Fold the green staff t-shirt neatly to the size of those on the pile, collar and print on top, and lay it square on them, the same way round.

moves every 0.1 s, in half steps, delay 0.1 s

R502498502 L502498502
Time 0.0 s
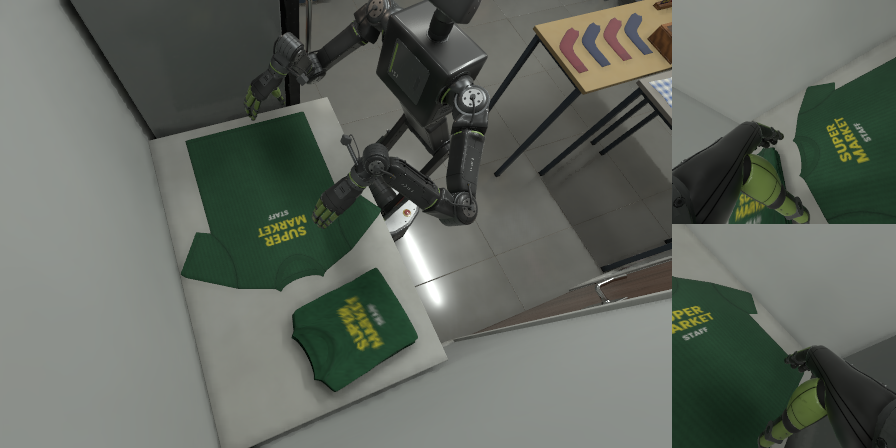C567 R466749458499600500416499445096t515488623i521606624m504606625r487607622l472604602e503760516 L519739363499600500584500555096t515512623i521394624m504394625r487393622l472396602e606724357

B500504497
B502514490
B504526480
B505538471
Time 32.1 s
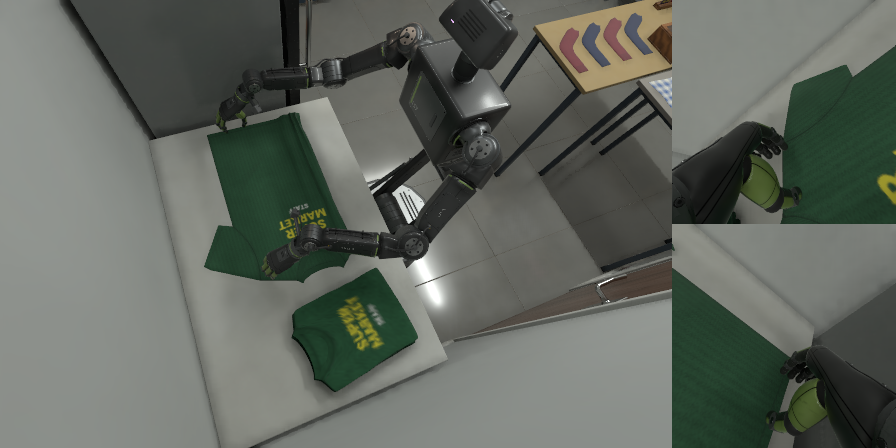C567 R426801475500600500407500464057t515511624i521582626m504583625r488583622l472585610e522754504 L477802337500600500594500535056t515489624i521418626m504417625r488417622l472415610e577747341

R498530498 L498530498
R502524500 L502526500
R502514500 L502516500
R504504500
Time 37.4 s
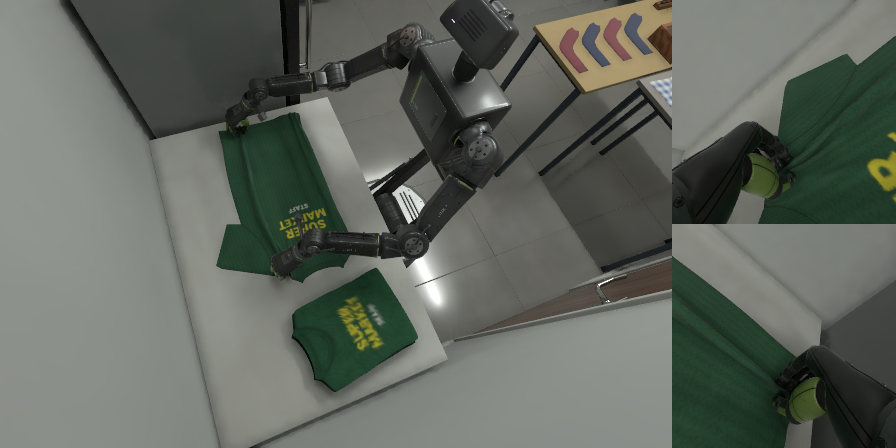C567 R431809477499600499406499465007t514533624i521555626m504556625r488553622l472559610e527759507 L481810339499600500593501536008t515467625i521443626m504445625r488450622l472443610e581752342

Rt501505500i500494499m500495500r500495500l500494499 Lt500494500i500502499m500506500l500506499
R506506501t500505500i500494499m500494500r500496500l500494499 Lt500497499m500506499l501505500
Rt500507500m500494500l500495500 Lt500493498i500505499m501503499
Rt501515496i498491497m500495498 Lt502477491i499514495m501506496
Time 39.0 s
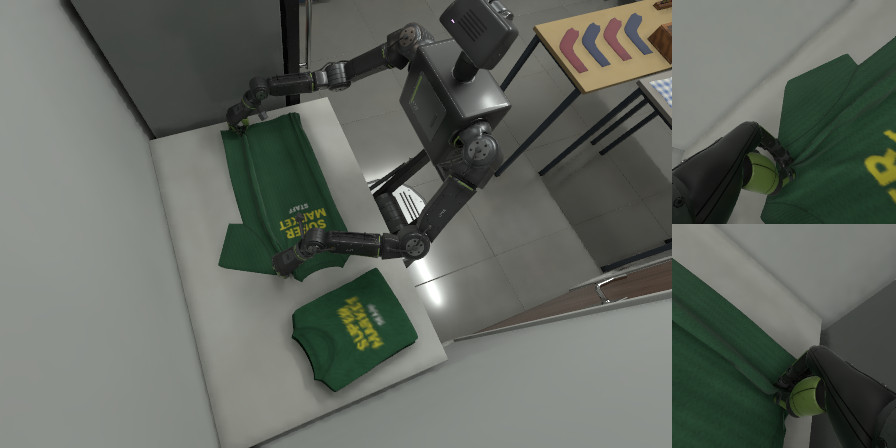C567 R432808477500600500406500465000t515538625i522550626m503551627r488547622l472549609e528760508 L482809339500600500593500536001t516463625i521447626m509447626r488452622l473451609e582752341

R517466506 L517466504
R525466507 L525468507
R529468511 L529470511
R531468513 L531468511
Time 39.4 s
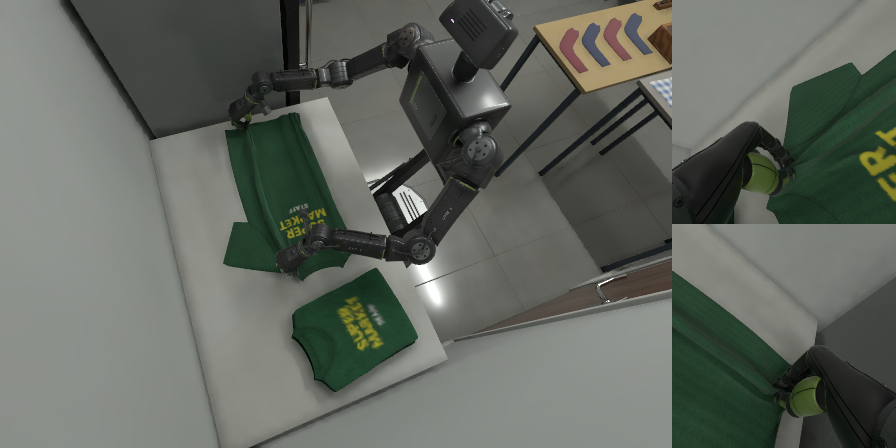C567 R437801479499600500406499465000t515538625i522550626m503551627r488547622l472549609e531761513 L487802340500600500593500536001t516463625i521447626m509447626r488453622l473451609e586750337

R531468511 L533466511
R533466513 L533466511
R533466513500500498500 L533466511
R533464513 L535466512
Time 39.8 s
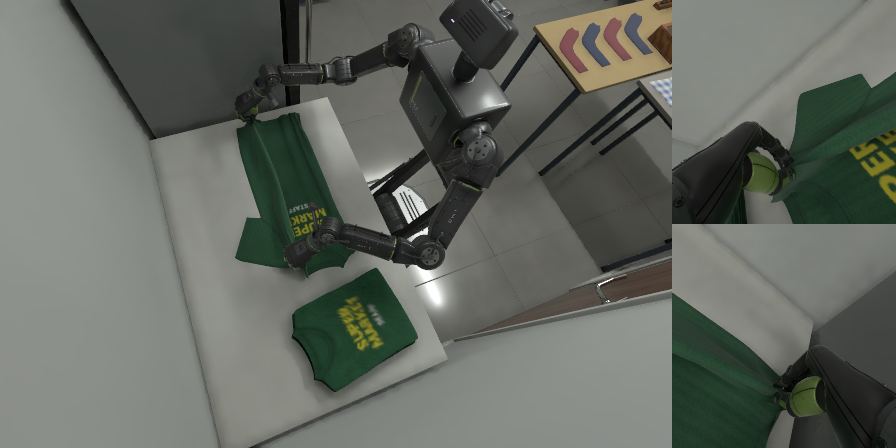C567 R444793482500600500406500465000t515538625i522550626m503551627r488547622l472549609e535763518 L495794343500600500593500536001t516463625i521447626m509447626r488453622l473451609e592749333

R533464513 L535466512
R534466515 L533466511
R531468513 L531468511
R529470511 L531470511
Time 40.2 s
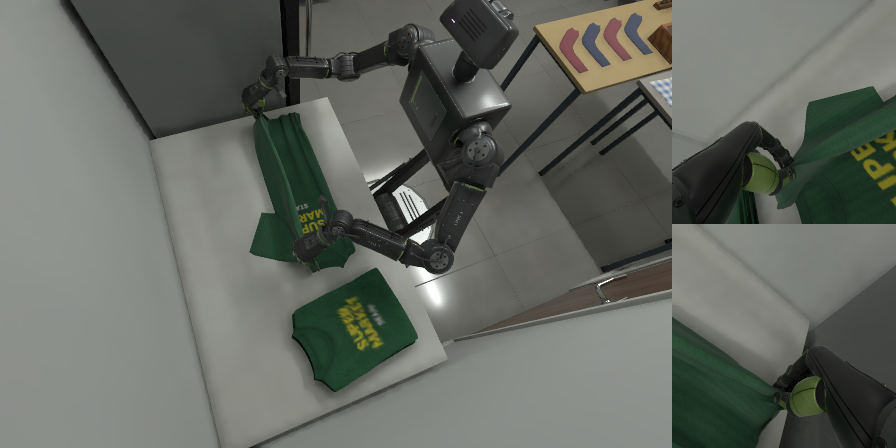C567 R451786485500600500406500465000t515538625i522550626m503551627r488547622l472549609e539763524 L502787346500600500593500536001t516463625i521447626m509447626r488453622l473451609e597747329

R527472509 L529472509
R525474509 L525474509
R523476508 L523478508
R521480508 L519480506
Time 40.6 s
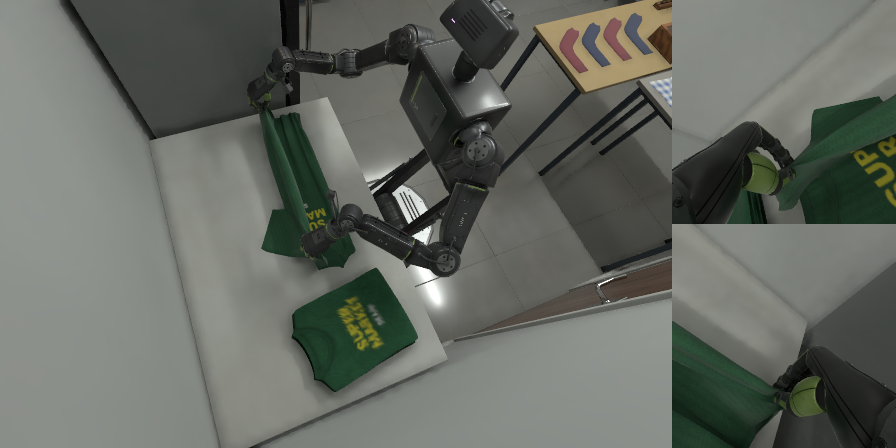C567 R456782486500600500406500465000t515538625i522550626m503551627r488547622l472549609e541763528 L506783348500600500593500536001t516463625i521447626m509447626r488453622l473451609e600746327

R515484507 L515484505
hold
hold
hold
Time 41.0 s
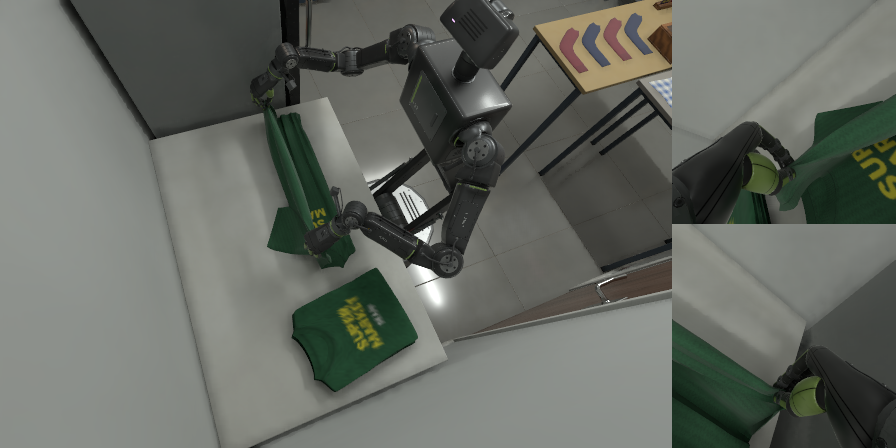C567 R458780487500600500406500465000t515538625i522550626m503551627r488547622l472549609e541763529 L508781348500600500593500536001t516463625i521447626m509447626r488453622l473451609e601745326

L502498500
hold
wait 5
R510488503 L510490503
R519480506 L519480506
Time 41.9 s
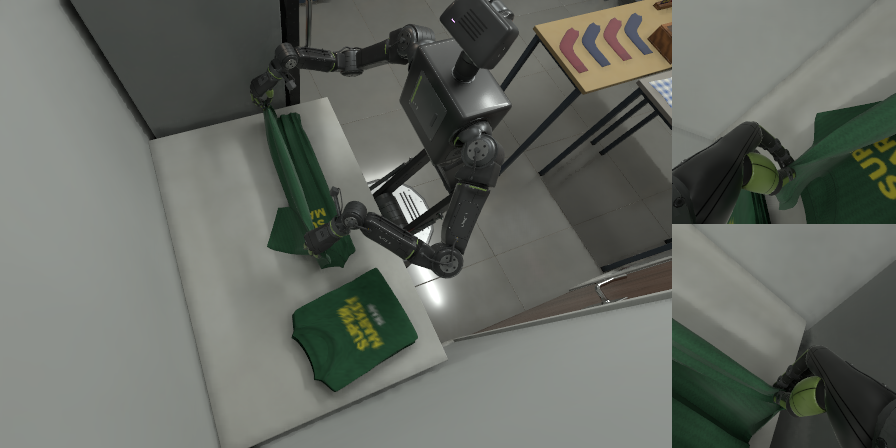C567 R458779487500600500406500465000t515538625i522550626m503551627r488547622l472549609e542763529 L508780348500600500593500536001t516463625i521447626m509447626r488453622l473451609e601745326

R525476509 L525474507e509484487
R527472509 L527472509e511484487
R529468511 L531468509
R531466513 L533466511
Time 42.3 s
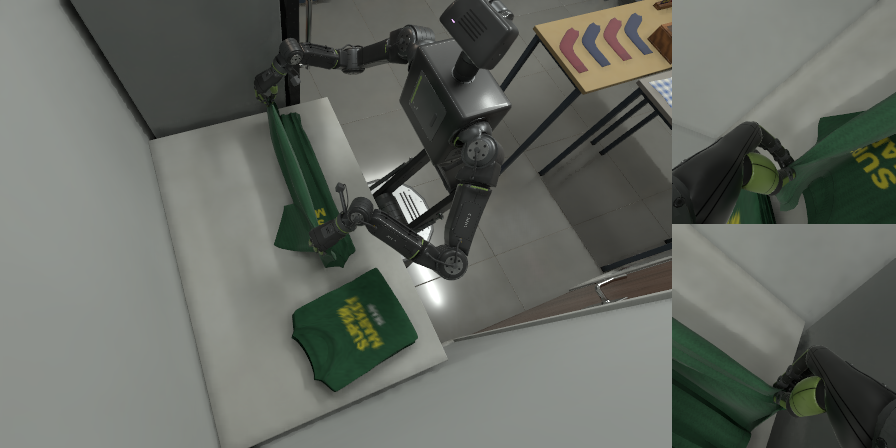C567 R464774490500600500406500465000t515538625i522550626m503551627r488547622l472549609e544762533 L514774350500600500593500536001t516463625i521447626m509447626r488453622l473451609e604742323

R533464513500500500500 L535464512
R536462514 L537462512
R538462514 L537460512500500502500
R538460514498500502500 L537460512
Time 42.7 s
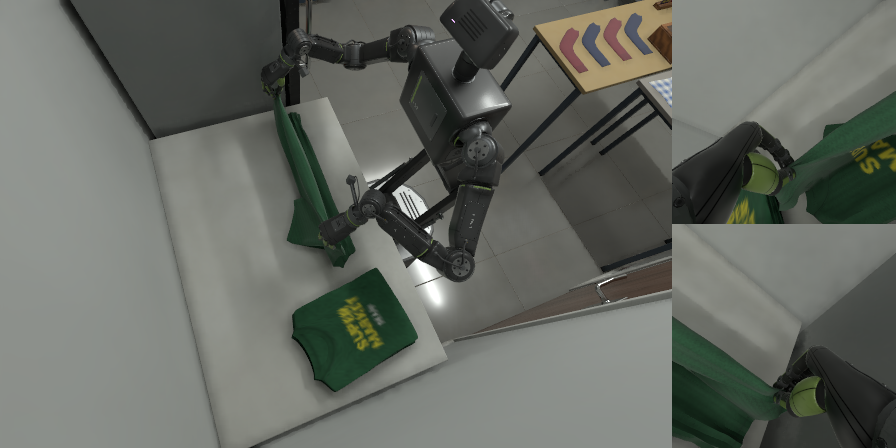C567 R470767492499600500406499465000t515538625i522550626m503551627r488547622l472549609e546761537 L521768353499600500593501536001t516463625i521447626m509447626r488453622l473451609e608739321

R538460514e507496511 L539462512
R536462514 L537460512
R533464513 L535462512
R531464513 L533464511
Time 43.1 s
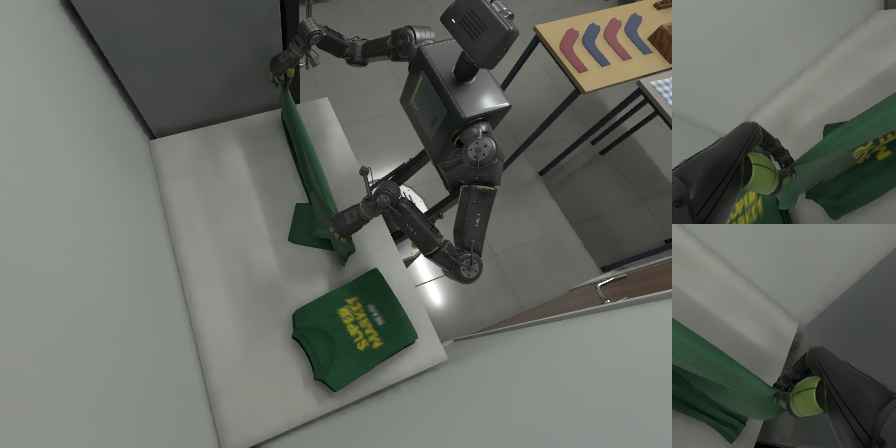C567 R478759495498600499406498465000t515538625i522550626m503551627r488547622l472549609e548760540 L529759356498600500593502536001t516463625i521447626m509447626r488453622l473451609e610736319

R529468513e502480524 L531468509
R527470511e506472536 L527472509
R525474509e507472531 L525474509
R521480508e506478523 L521478506
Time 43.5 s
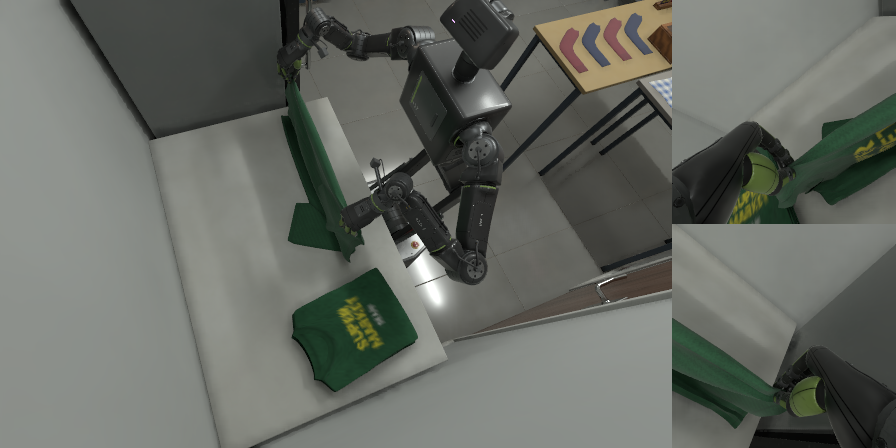C567 R484753498498600499406498465000t515538625i522550626m503551627r488547622l472549609e549755546 L535753358499600500593501536001t516463625i521447626m509447626r488453622l473451609e611733318

R512488503e501488512 L512488503
hold
hold
hold
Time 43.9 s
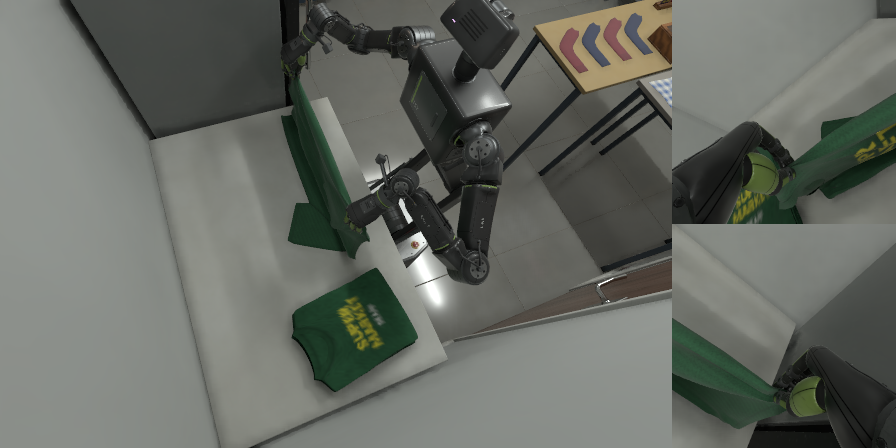C567 R486751498499600499406498465000t515538625i522550626m503551627r488547622l472549609e549753548 L537751358499600500593501536001t516463625i521447626m509447626r488453622l473451609e611732317

hold
hold
hold
L500496502
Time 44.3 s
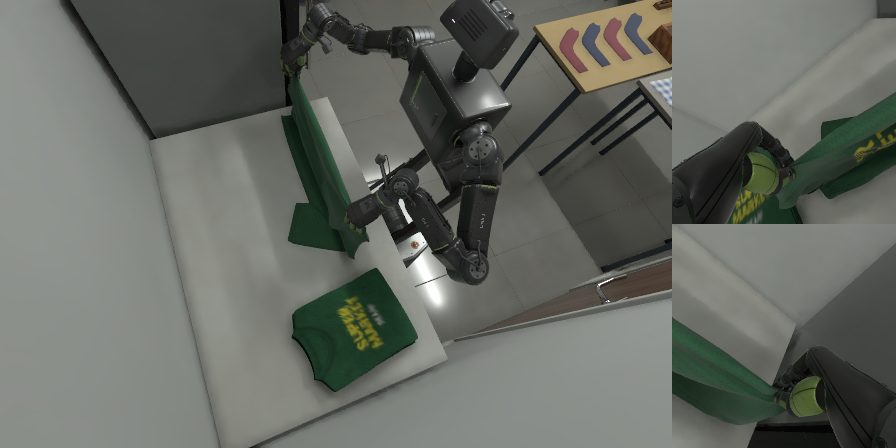C567 R486751498499600499406498465000t515538625i522550626m503551627r488547622l472549609e549753548 L537751359499600500593501536001t516463625i521447626m509447626r488453622l473451609e611732317

hold
L502498500
hold
hold
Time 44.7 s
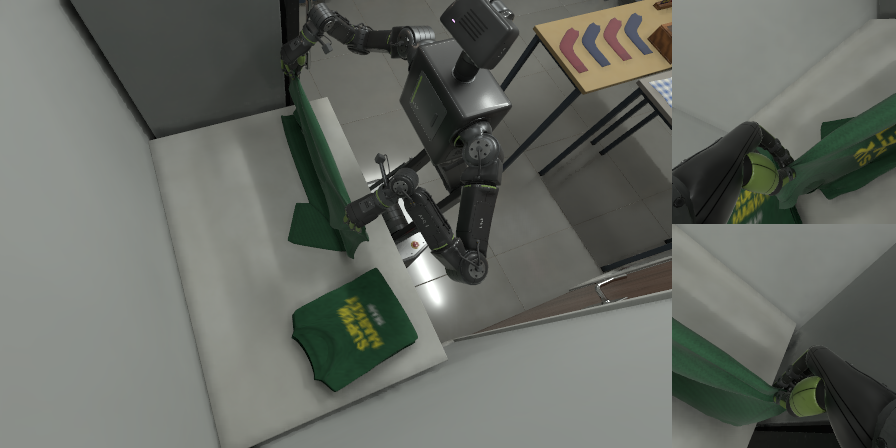C567 R486751498499600499406499465000t515538625i522550626m503551627r488547622l472549609e549753548 L537751359499600500593501535001t516463625i521447626m509447626r488453622l473451609e611732318

hold
R494502499 L496502496
R487506495 L487508493
R483508494 L483510494
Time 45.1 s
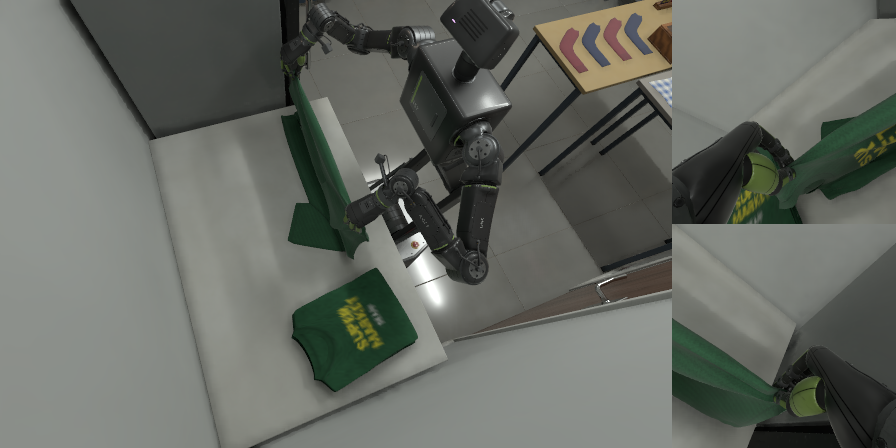C567 R485751498499600499406499465000t515538625i522550626m503551627r488547622l472549609e549753547 L536751358499600500594501535001t516463625i521447626m509447626r488453622l473451609e610733318

R481510492 L481512492
R481512492 L481512492
R479512492 L479512492
R477514492 L477514490498500502500
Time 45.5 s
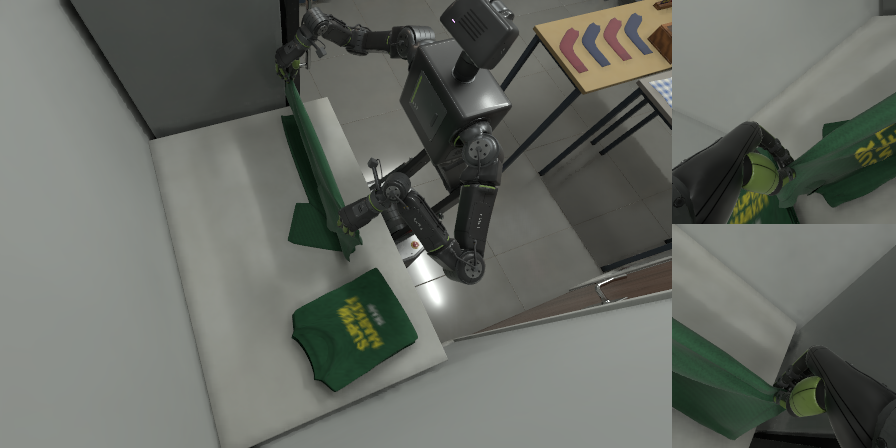C567 R479755496499600499406499465000t515538625i522550626m503551627r488547622l472549609e547753545 L530755356499600500593501535001t516463625i521447626m509447626r488453622l473451609e609735319

R477514490 L477516490
R475516491 L477518490
R475520491 L475520489
R477522490 L475522489
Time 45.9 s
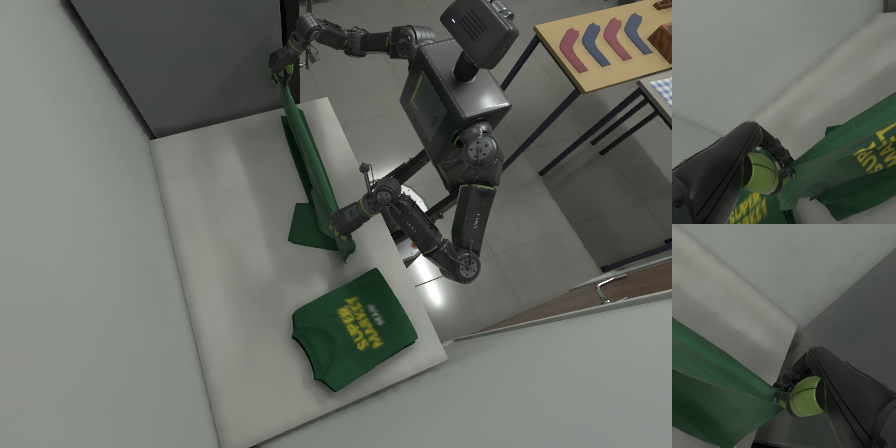C567 R473759494499600499406499465000t515538625i522550626m503551627r488547622l472549609e545754543 L524759354499600499594502535001t516463625i521447626m509447626r488453622l473451609e607737320

R477524490 L477526490
R477528490 L477528490500500500500
R475528491 L475528491
R473528489 L473530489
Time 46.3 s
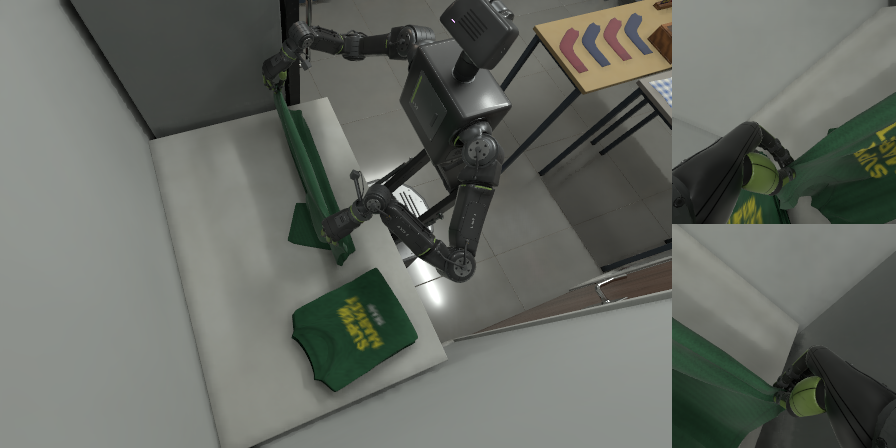C567 R468765491499600499406499465000t515538625i522550626m503551627r488547622l472549609e543756540 L518766352499600499594501535001t516463625i521447626m509447626r488453622l473451609e605740322

R473530489 L473530489
R473532489 L473532489
R473530489502500500500 L473530489500500500500
R473530489 L473530489
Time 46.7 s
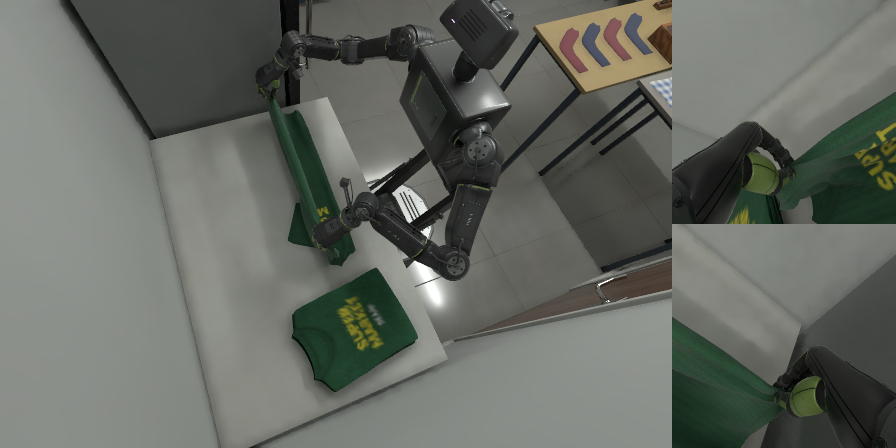C567 R462772489499600499406499465000t515538625i522550626m503551627r488547622l472549609e541758535 L512772350500600499594501535001t516463625i521447626m509447626r488453622l473451609e602743324

R473530489 L473530489
R473530491 L473532489
R473532491 L473532489e483506510
R473532489 L473532489
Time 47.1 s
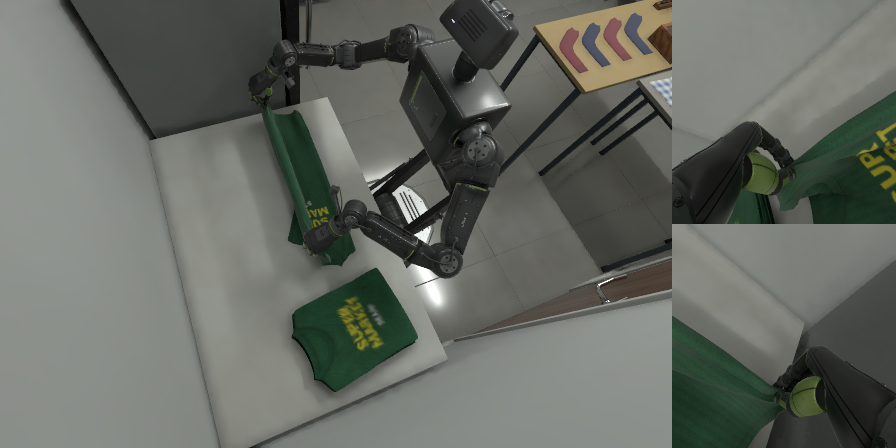C567 R454780486500600500406500465000t515538625i522550626m503551627r488547622l472549609e538759531 L505781347500600500594500535001t516463625i521447626m509447626r488453622l473451609e599745327

R473530489500500500500 L471530487500500500500
R475530489 L473530489
R473530491 L473530489
R475530489 L475530491
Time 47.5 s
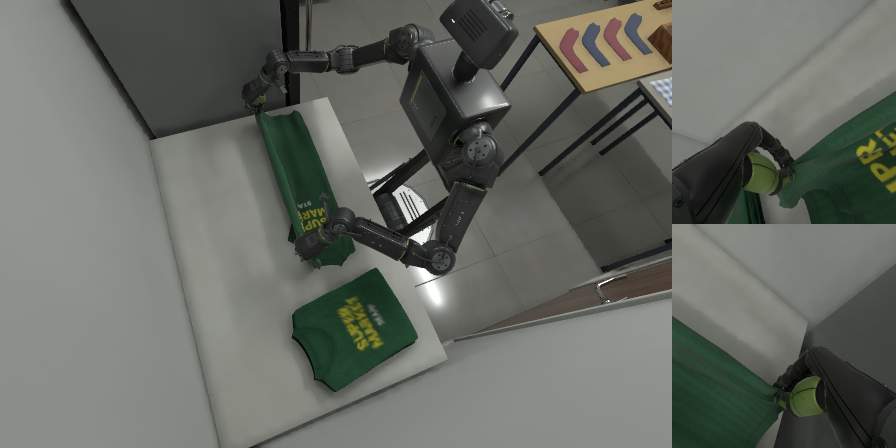C567 R448788484500600500406500465000t515538625i522550626m503551627r488547622l472549609e536760526 L498788344501600500594500535001t516463625i521447626m509447626r488453622l473451609e594747330

R475526491 L475528491
R475526491 L475528489
R475526491 L475526489
R477526490 L477526490
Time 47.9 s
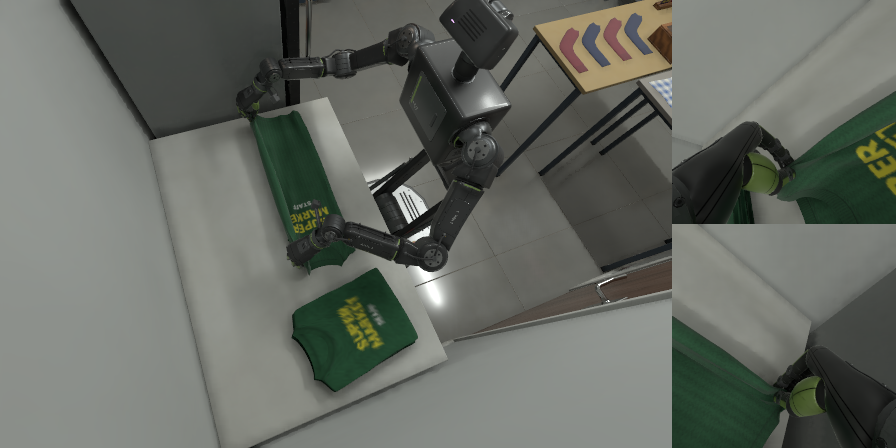C567 R441794482500600500406500465000t515538625i522550626m503551627r488547622l472549609e532760520 L492795342501600500594499535001t516463625i521447626m509447626r488453622l473451609e590749333

R479522490 L479524492
R481522492 L479522490
R481520492 L479520492
R481518492 L481518492
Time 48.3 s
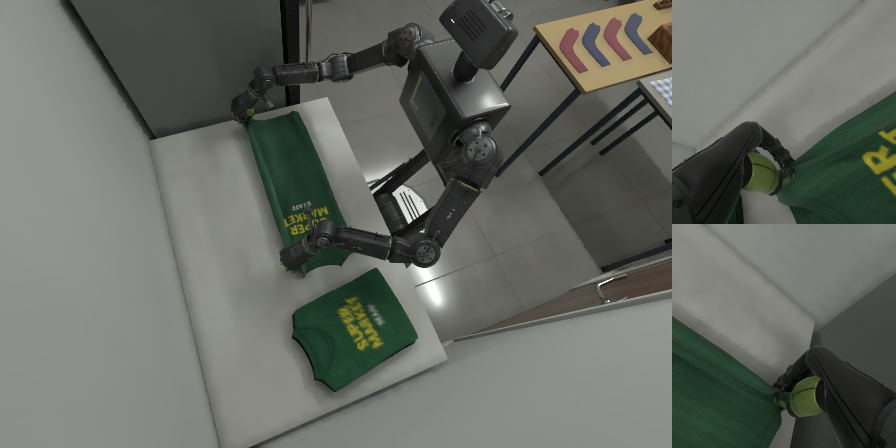C567 R437799480500600500406500465000t515538625i522550626m503551627r488547622l472549609e530759515 L487800340501600500594500535001t516463625i521447626m509447626r488453622l473451609e586750337

R481516492 L481516492
R483514494 L481514492
R485512493 L483514494
R485510491 L485512493
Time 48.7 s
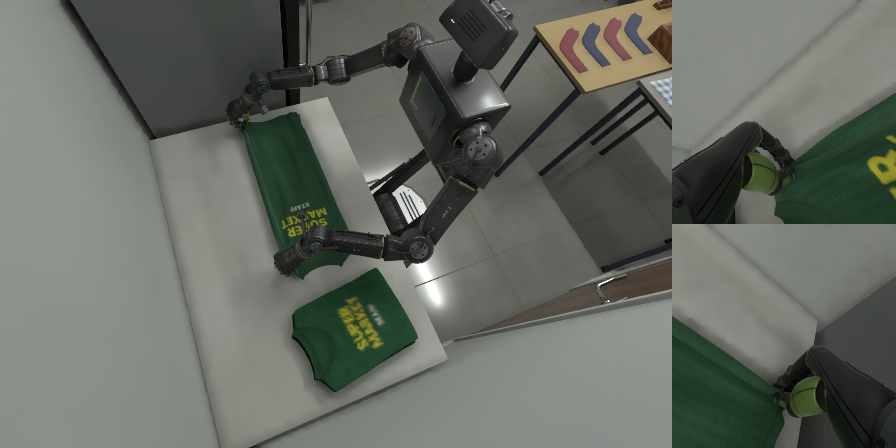C567 R432804478500600500406500465000t515538625i522550626m503551627r488547622l472549609e526757511 L482804338501600500594500535001t516463625i521447626m509447626r488453622l473451609e581750340

R487508493 L487508495
L496504496
hold
hold
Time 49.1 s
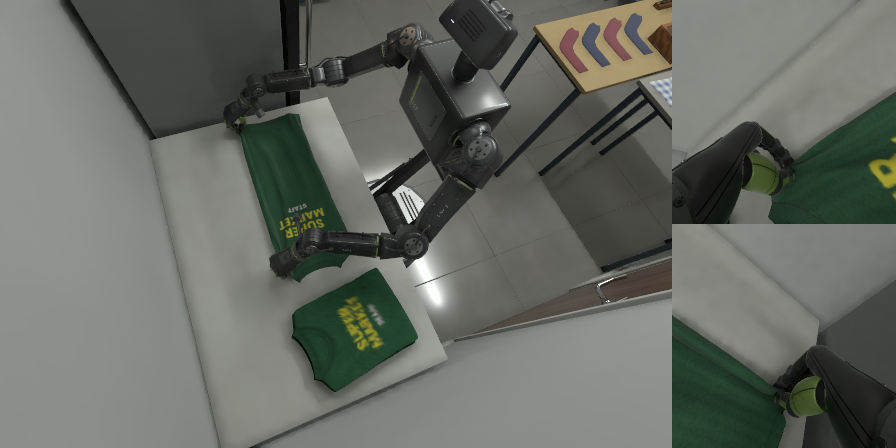C567 R430805477500600500406500465000t515538625i522550626m503551627r488547622l472549609e525756509 L480806337500600500594500535001t516463625i521447626m509447626r488453622l473451609e580750341

R502498502 L502496500
hold
hold
hold
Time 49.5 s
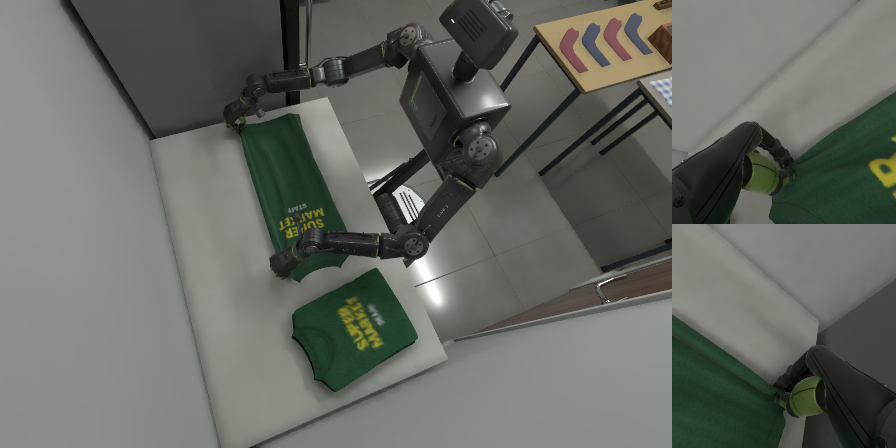C567 R430806477500600500406500465000t515538625i522550626m503551627r488547622l472549609e525756509 L480806337500600500594500535001t516463625i521447626m509447626r488453622l473451609e580750341

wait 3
R498498498 L502498500
R494500497 L500500498
R493500495 L498500498
R494498497 L498498498
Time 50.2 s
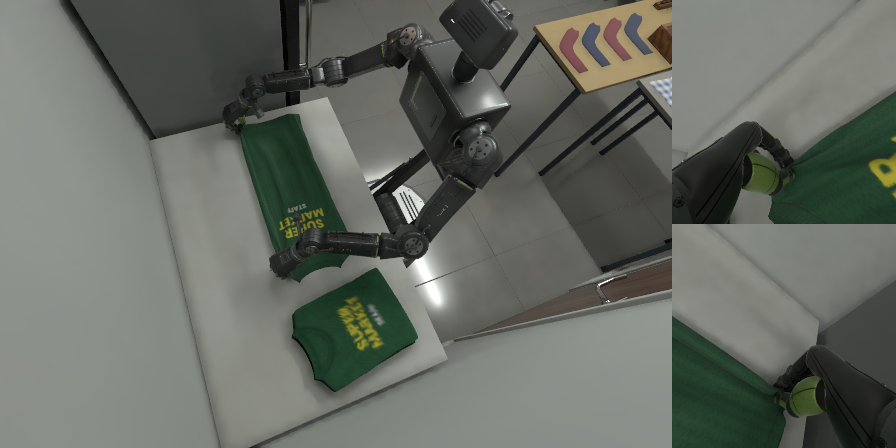C567 R429806476500600500406500465000t515538625i522550626m503551627r488547622l472549609e524755507 L480807337500600500594500535001t516463625i521447626m509447626r488453622l473451609e579750342

hold
hold
hold
R500498500 L502498500t504459478
R496498498t505534483i497483492m502492495r499505501l499505501 L498498498t503468484i498516492m496509495r499495501l498495501
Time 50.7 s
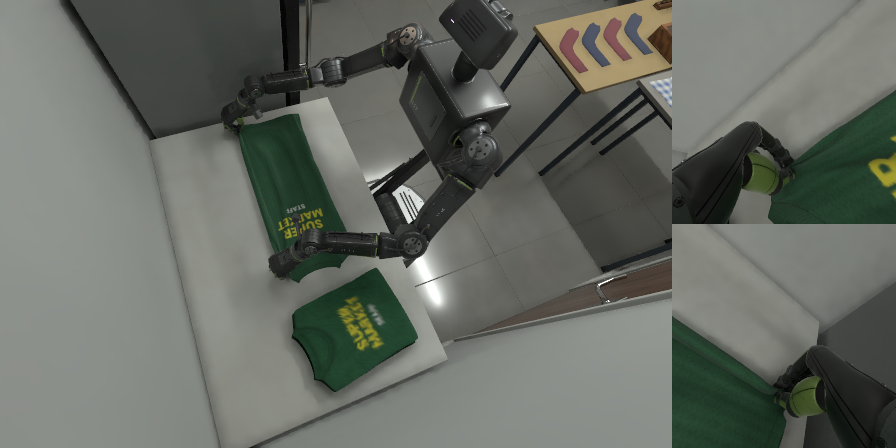C567 R427806476500600500406500465000t515538625i522550626m503551627r488547622l472549609e523755506 L479807337500600500594500535001t516463625i521447626m509447626r488453622l473451609e579750342

R496496496t502507496i499505500m501512500r498521502l497518503 L496496498500500502500t500495497i500492501m496492500r498482502l496482503
R496494498t500479500i500528501m500529499r498532502l498529501 L496496498t499522501i502478501m498474501r499465501l498469501
R498496498500500502500t500469500i500531499m500530498r500527499l501528499 L498496498t500529500i504472500m499475500r500474500l502470498
R498496498t500469500i499525498r502514498 L496496498t500529500i502477498m499483499r502487498
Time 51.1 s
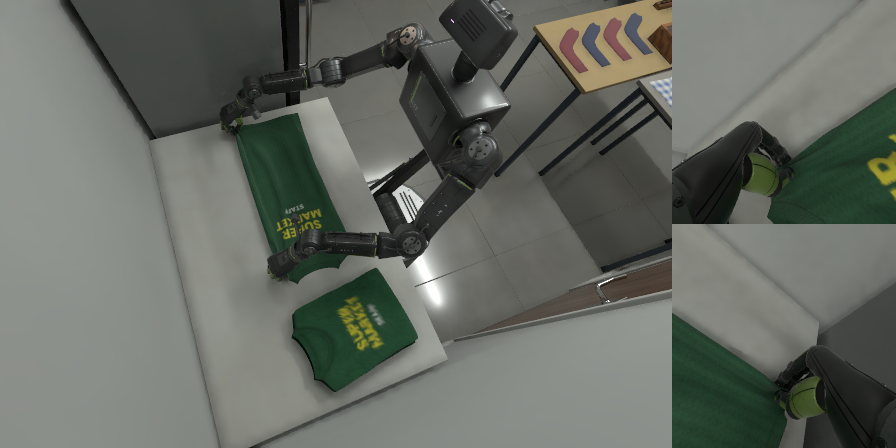C567 R426806476499600500406499465038t515523625i522574627m504576626r486577624l470577611e522753505 L478806336500600500594500535038t515479625i521427627m505425627r486422623l470421611e578749343

R500498498t500486499m500508499r502508498l502510498 L496496498t500512499m499490498r501493498l502492498
R498496498i499503500l502505499 L496496498i500496500
R498496498 L498498498500500502500m500497500
R498494496498500502500t500501500 L498498498t500499500i500501500
